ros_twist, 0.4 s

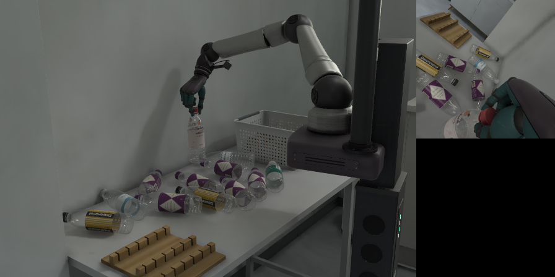R 595 -115 1021, 0 0 -100, 18 98 0, 10, tips 15 29 125, 15 64 125, 7 43 71, -10 41 64, -22 40 57. Base. Camera -303 1418 1453, 46 -84 -29, -88 -48 -2

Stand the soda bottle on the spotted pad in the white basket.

twist: {linear: {x: -0.068, y: -0.119, z: 0.077}, angular: {x: 0.00, y: 0.00, z: -0.37}}
gripper: {position: 0.000}
thumb: {thumb_x: 0.001, thumb_y: 0.007, thumb_z: -0.001}
index: {index_x: 0.003, index_y: -0.007, index_z: -0.002}
middle: {middle_x: 0.000, middle_y: 0.000, middle_z: -0.003}
ring: {ring_x: 0.001, ring_y: 0.000, ring_z: -0.003}
little: {little_x: 0.000, little_y: 0.000, little_z: 0.000}
cmd_vel: {linear: {x: 0.000, y: 0.000}, angular: {z: 0.000}}
